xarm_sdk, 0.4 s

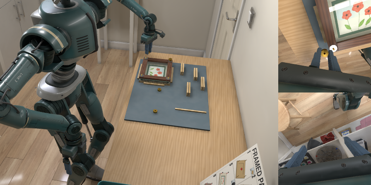R 222 -352 16, 0 -1 -100, 1 100 -1, 110. L 245 517 86, 0 -1 -100, -31 -95 0, 20. Base. Camera 702 -1020 1003, -25 75 -61, 94 34 4
right.set_servo_cartesian([222.2, -352.4, 15.9, -179.6, 0.0, 179.6])
right.set_gripper_position(850)
left.set_servo_cartesian([244.6, 516.7, 85.8, 179.7, -0.2, -17.9])
left.set_gripper_position(156)
base.move(0.0, 0.0, 0.0)

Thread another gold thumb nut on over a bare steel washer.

right.set_servo_cartesian([222.5, -352.3, 15.8, -179.6, 0.0, 179.6])
left.set_servo_cartesian([244.3, 506.0, 98.9, 179.6, 0.3, 27.1])
left.set_gripper_position(0)
base.move(-0.1, 0.1, 0.0)
